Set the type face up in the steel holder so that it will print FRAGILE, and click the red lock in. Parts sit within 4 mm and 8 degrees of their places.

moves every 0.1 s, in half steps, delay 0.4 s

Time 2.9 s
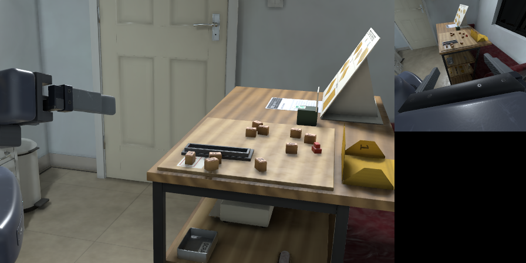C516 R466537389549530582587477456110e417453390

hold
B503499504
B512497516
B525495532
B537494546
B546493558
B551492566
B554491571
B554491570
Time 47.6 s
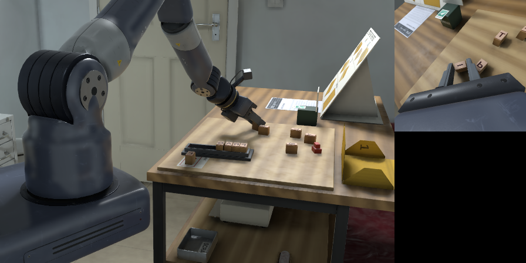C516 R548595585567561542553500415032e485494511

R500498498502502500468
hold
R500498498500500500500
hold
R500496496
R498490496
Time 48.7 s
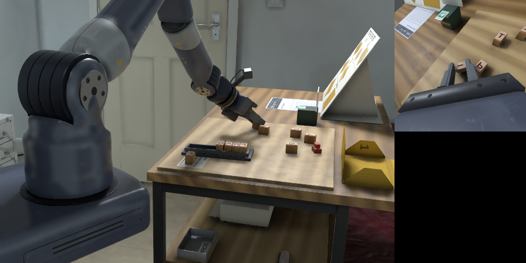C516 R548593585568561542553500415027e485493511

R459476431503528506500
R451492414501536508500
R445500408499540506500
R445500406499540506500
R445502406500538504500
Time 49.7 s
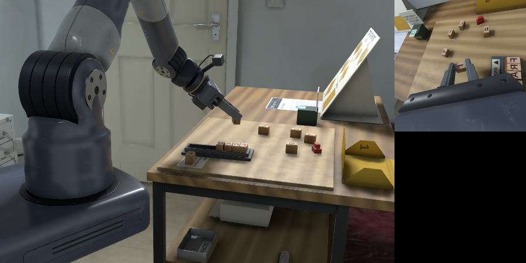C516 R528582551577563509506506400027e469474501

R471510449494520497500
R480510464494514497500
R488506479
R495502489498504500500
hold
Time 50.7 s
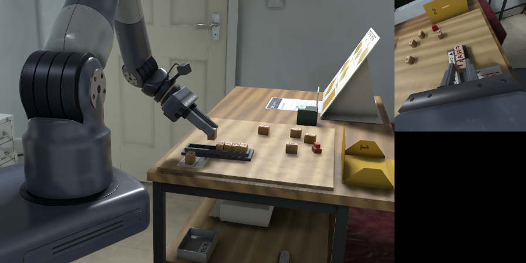C516 R514584529578560481476500403027e462474502

R502502496
R502508496500498500500
R504518496
R504524496
R502524496
R500520498
R502516498500500500500
R504510496
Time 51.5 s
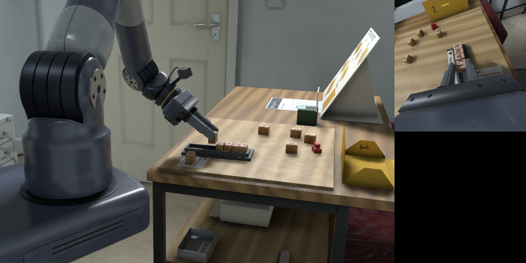C516 R515588529578560481477500403027e463476505

R504506496
R504504496
hold
hold
hold
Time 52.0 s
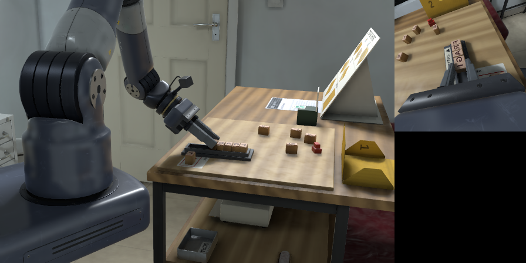C516 R515592528578560481477500403027e463479507

R500498498500500500510
hold
hold
hold
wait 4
R500498498
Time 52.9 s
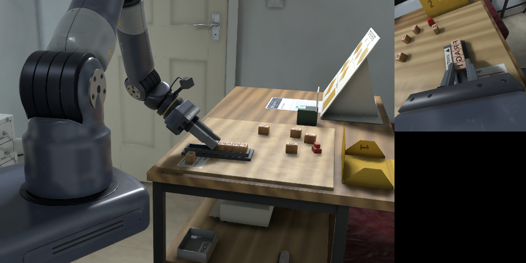C516 R516592528578560481477499403031e464479507

R500494498
R500486498
R502478498504498500500
R512474503510490505500
R527478509515480510500
R545486515520472516500
R558494522526464523500
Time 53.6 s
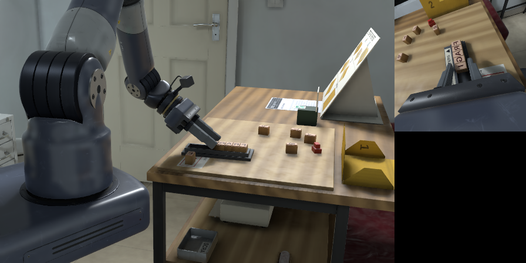C516 R516591528578560481477499403037e464478506

R566496527527460527500
R566498527525460529500
R562498524521460526500
R556496520516464522500
R554496522512466519500
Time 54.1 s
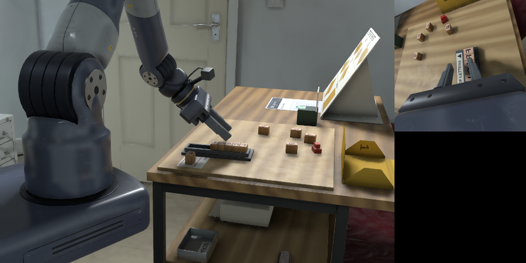C516 R527587533569571512500516401037e474468491

R556498522506462519500
R562498524504454519500
R566496527496448518500
R567496529490444515500
R566500527481442510500
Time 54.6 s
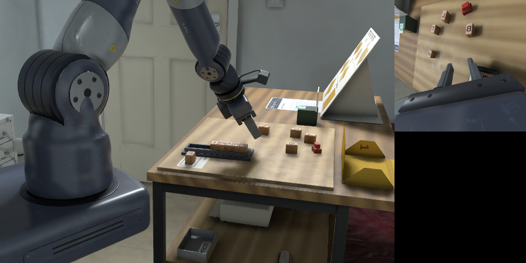C516 R541587539545579541525533409037e486467482

R566500525473442505500
R564500525466446500500
R562500524462450496500
R556502524461460492500
R550504521463470488500
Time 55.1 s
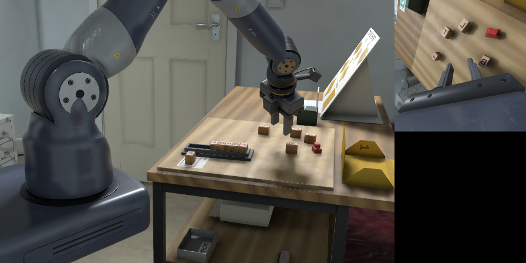C516 R561587547507588547564532430037e507482482

R537504516471482489500
R527504511479490490500
R516502506489494493500
R506500503494498497500
R502500500
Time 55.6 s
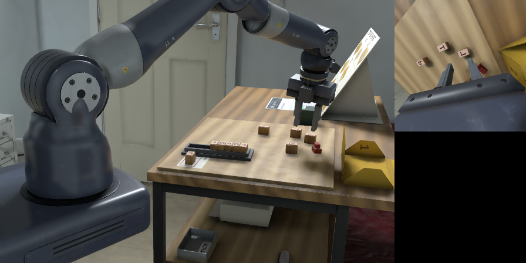C516 R576588554499599514587508452037e515506495

hold
hold
hold
hold
hold
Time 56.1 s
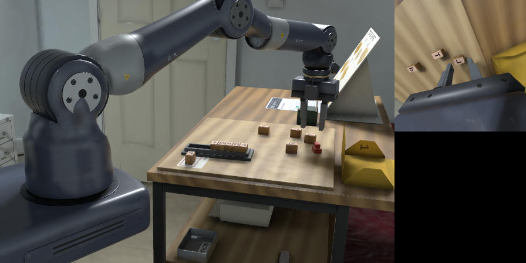C516 R580589555502600505589500455037e516513497

R498496498
hold
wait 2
R498506502500500498500
R496516502
R496526502
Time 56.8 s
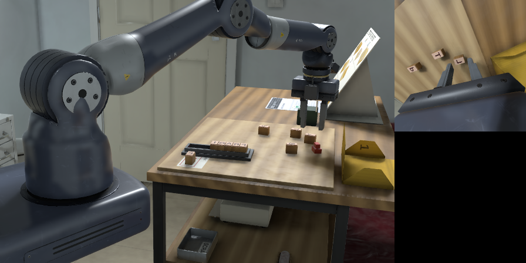C516 R579589555502600506589500455037e516512497

R498530502
R500522502
R498512500
hold
hold
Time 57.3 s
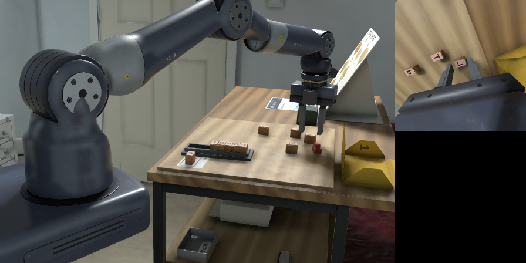C516 R579593556503600505589500455037e516513498

hold
R500498498502500500463
hold
hold
hold
hold
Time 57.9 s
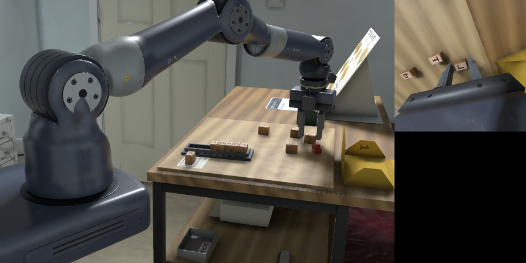C516 R579596556503600506589500455037e516515498

hold
R498494498
R498486498
R498470498500498498500
R494454495500496500500
R481446492498488500500
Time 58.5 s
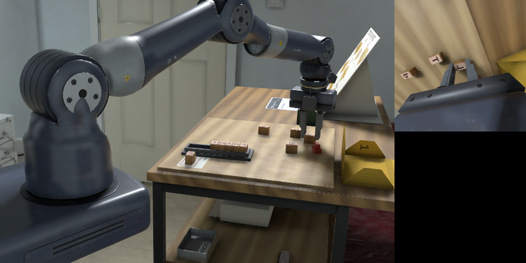C516 R579596556503600506589500455027e516515498

R461456484498472500500
R436472475498454500500
R417488469498440500500
R405496466498432502500
R401498462496428502500
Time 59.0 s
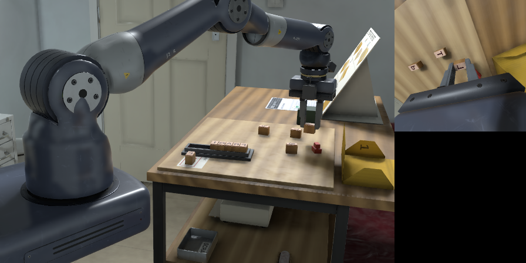C516 R576586555503600506592499461027e512504496

R399498461498428502500
R401500462498428502500
R401500462500428502500
R401500464500428502500
R403500464500430502500
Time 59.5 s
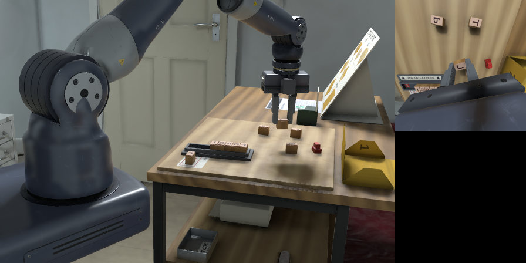C516 R553584547500600505598499520027e499482491

R405500464500430502500
R411502465500434502500
R423504470502444504500
R440506476502456504500
R457508484502468502500
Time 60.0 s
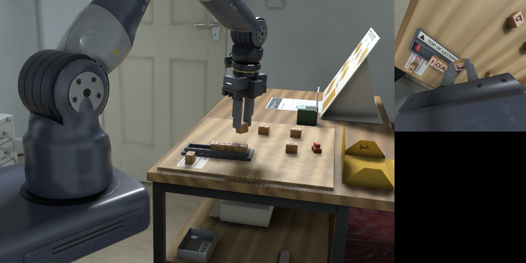C516 R529584538497600504569500572027e489471486

R471508489500480500500
R486502495500490500500
R496500496
hold
hold
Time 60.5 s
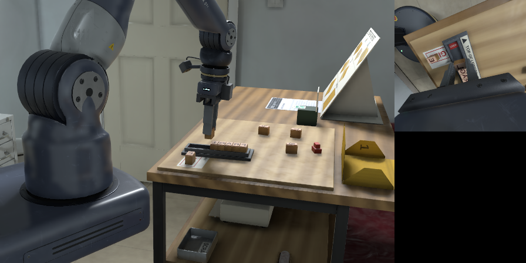C516 R509586531494600502526500597027e480465483

hold
R498498500
hold
hold
hold
R500502498
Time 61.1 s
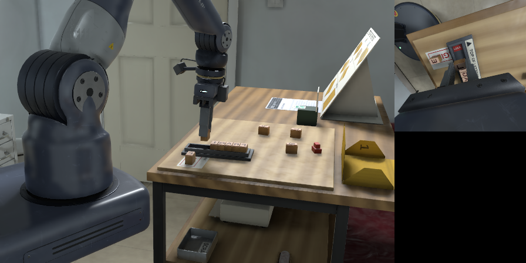C516 R508586530494600502524500597027e480465483

R502508498
R502516498
R500524498498498500500
R500524498
R500520500500500500500
R502514498
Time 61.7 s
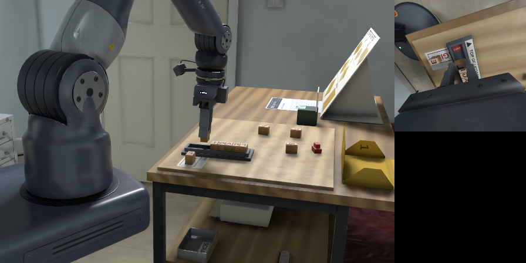C516 R508588531493600502524500597027e480465484

R502512498
R504506498
R504502498
R502502498
hold
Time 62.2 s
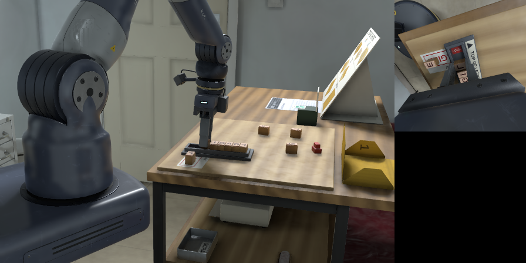C516 R509594531493600501523501597027e483468487

hold
R502502498500500500510
hold
hold
R498498498
R498494498
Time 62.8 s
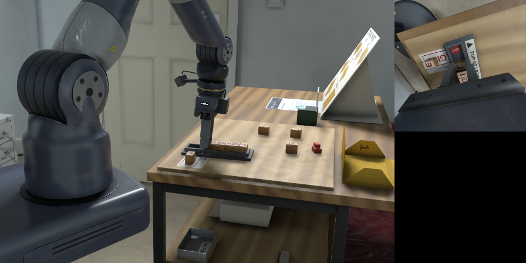C516 R509594530493600501523500597032e483469487

R498488498
R500476498502500498500
R500462498504498496500
R496456496503488494500
R493464493499472492500
R489478489495454489500
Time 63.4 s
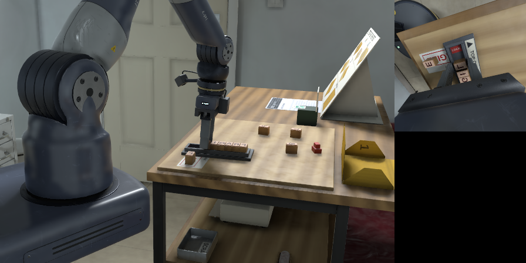C516 R509593530493600501523500597037e482467486

R487490487489440489500
R485496486485430488500
R485500486483428488500
R485500486481428490500
R485498486479430490500
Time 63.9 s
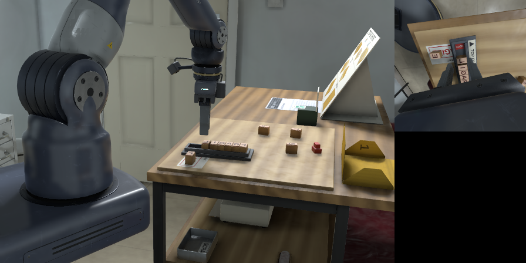C516 R507584529500600500497500600037e476462482

R485498486477430492500
R485498486477428494500
R486500484475428493500
R486500484473428493500
R485500486470430495500
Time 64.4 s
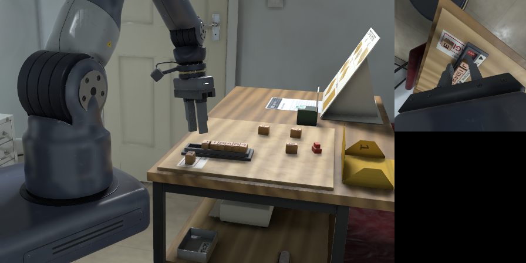C516 R503584526515598487436520574037e470462484

R485498486468430495500
R485498486466430495500
R485500486466428495500
R485500486464430496500
R486500484460430496500
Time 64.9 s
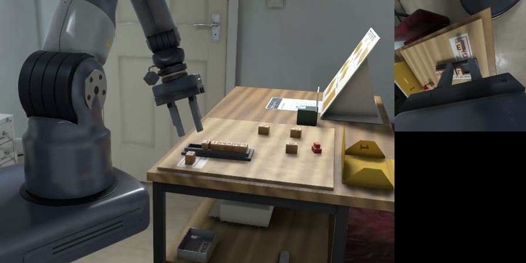C516 R500584523531593479408535518037e465462486

R485500486460432496500
R485500486460434496500
R487502487460438494500
R489506489462446494500
R491508491468458497500
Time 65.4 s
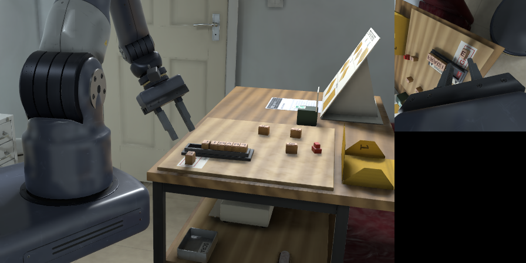C516 R495584519552582477426530440037e457463490

R495508493476470498500
R497508494484482498500
R498506496492490499500
hold
hold
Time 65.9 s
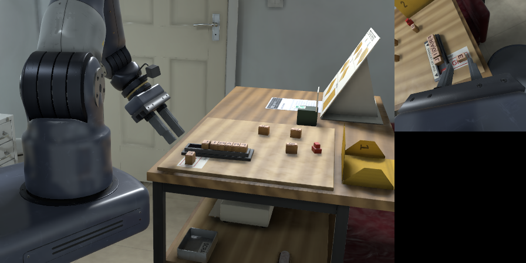C516 R492585517566573480464507407037e452465493

R500498498500500500500
hold
R506504497
R517512494
R529524491
R537532490
R535530490
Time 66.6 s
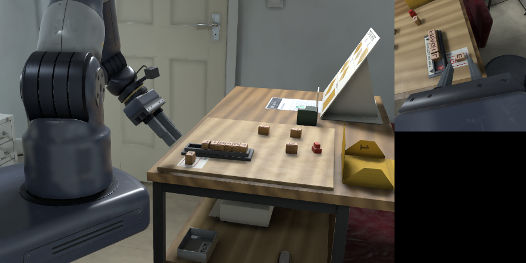C516 R492587516568571481474500404037e451467496

R523518490
R511508495
R504502496
hold
hold
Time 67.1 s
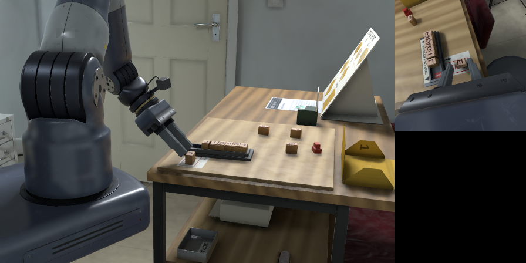C516 R499593514568571481473500404037e457471500

hold
hold
hold
R502500498
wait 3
R500500498500500500463
hold
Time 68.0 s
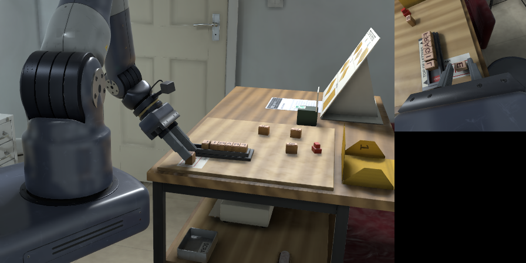C516 R500594514568571481474500404037e458472501

hold
hold
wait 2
R500494498
R500486498
R500472500502500500500
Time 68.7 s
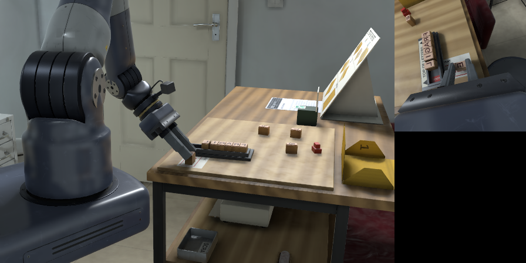C516 R500594514568571481474500404027e458472501

R502456502506500499500
R507450515508498499500
R511458533506498499500
R515474550502498500500
R518492558496496500500
R517506554494496501500
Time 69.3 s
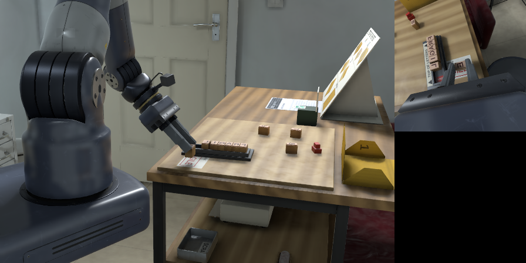C516 R500588514568571483474502404027e457467496

R512510541494498501500
R507506527
R505502513498498500500
R504500502
R502500500
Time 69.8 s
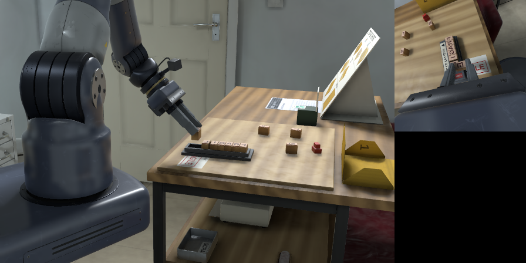C516 R504583527569571484476501403027e458468496

hold
hold
hold
hold
hold
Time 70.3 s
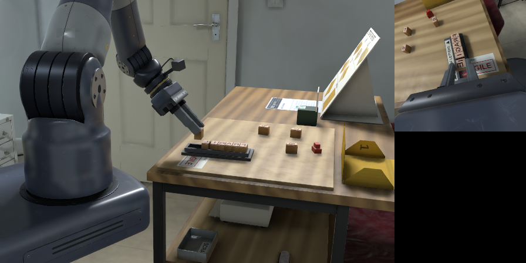C516 R505585531569571483477499403027e459470499

hold
R500502498
R498506498502500500500
R498514498
R498522496
R500524496
R500520498
R502514498
R504512498
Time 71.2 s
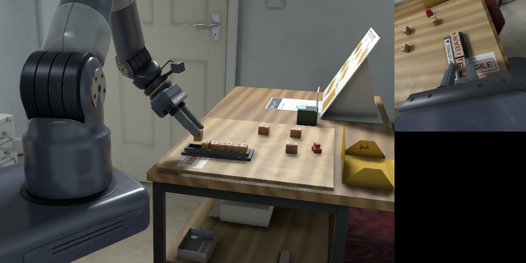C516 R505586531569571484477500403027e459471500

R504508496
R504504496
hold
hold
hold
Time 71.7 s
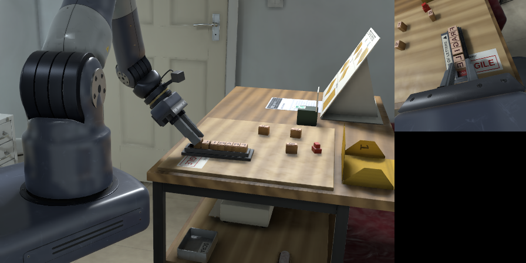C516 R505592531569571484477500403027e460474503

R500498496500500500510
hold
hold
hold
hold
R500494498
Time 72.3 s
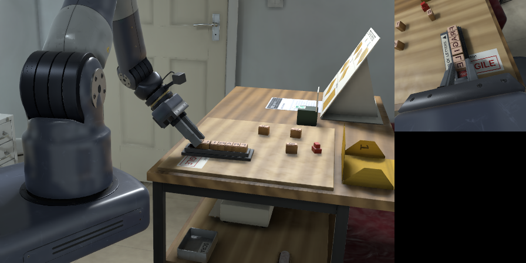C516 R506592531569571484477500403031e460474503

R502484498502500500500
R504474498
R516472500500504502500
R534476500497508506500
R556484502493512513493
R574492504486512521500
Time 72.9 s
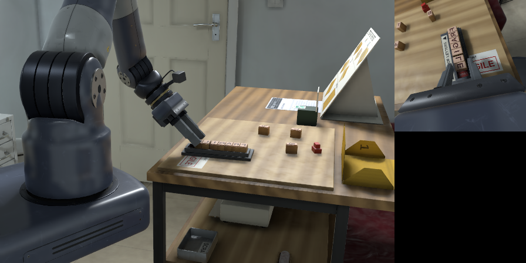C516 R506591531569571484477500403037e460473502

R584498507485512527500
R588498507489510529500
R586498505493506531500
R588498505499502532500
R586500505503498532500
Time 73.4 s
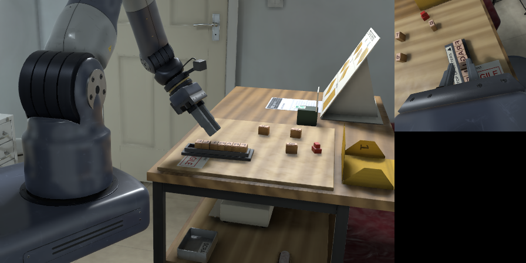C516 R520586532558577473469490405030e472473499

R586498505505494533500
R588498505511490533500
R586498505515486532500
R586498505517482530500
R584500507521480526500
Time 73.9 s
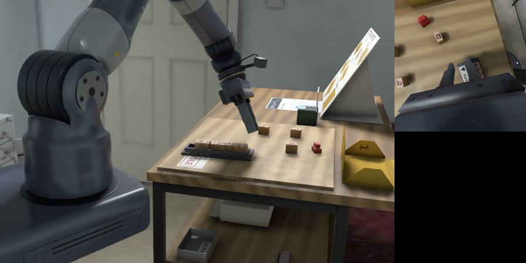C516 R543586534531590469471477407030e490481497

R576502504522478520500
R568504503522478516500
R552506503519482512500
R540508502513486507500
R522508500508490505500
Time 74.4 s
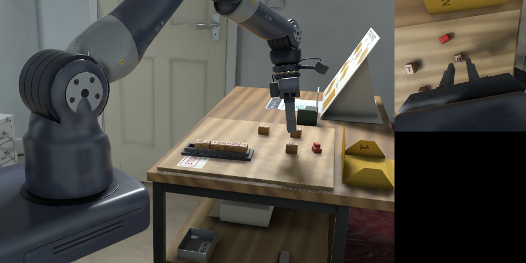C516 R567586536508599486491487401030e508491492

R510504501
R504500498502498500500
hold
hold
hold
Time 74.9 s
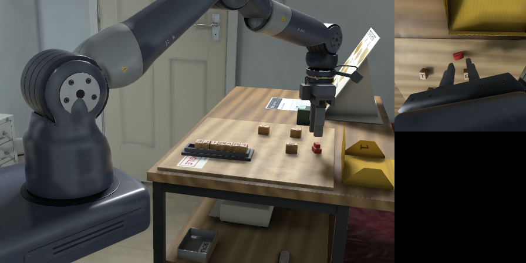C516 R578588537500600499505499400030e515499489

hold
hold
R496498500
hold
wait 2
R498508500
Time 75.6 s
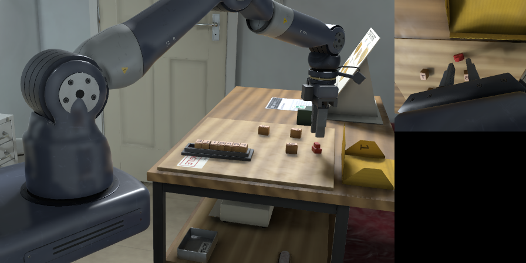C516 R578588537500600500506500400030e515499489

R498518502502500500500
R498528502
R498532500
R498526498
R498514498
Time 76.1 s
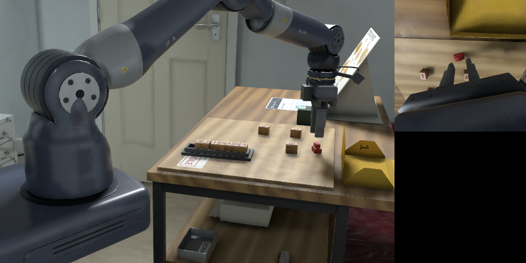C516 R578589537500600500506500400030e515499489

hold
hold
hold
R500498498500500500470
hold
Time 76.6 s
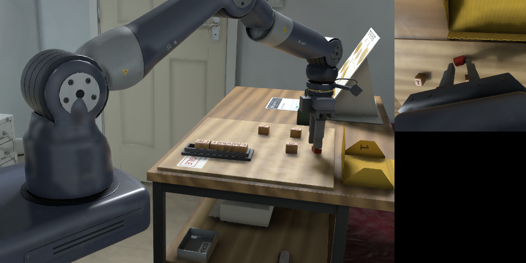C516 R578596538500600500506500400030e516502490

hold
hold
hold
hold
R498494500
R498488500
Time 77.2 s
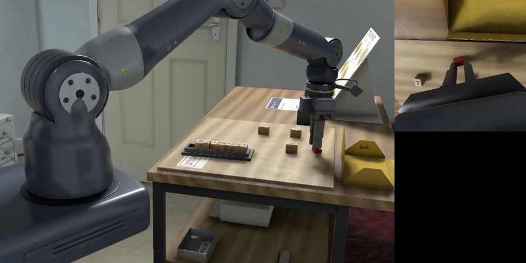C516 R578595537500600500506500400019e516502490

R498472498
R494452497
R480446498500502500500
R456456495500504500500
R430472493500508500500
R408486493500510500500
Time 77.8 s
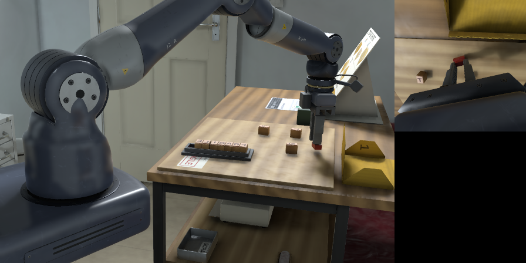C516 R578591537500600500506500400019e516501490

R396496493500510500500
R390498493500512502500
R392498491500512502500
R390498491500512500500
R392498491500510500500
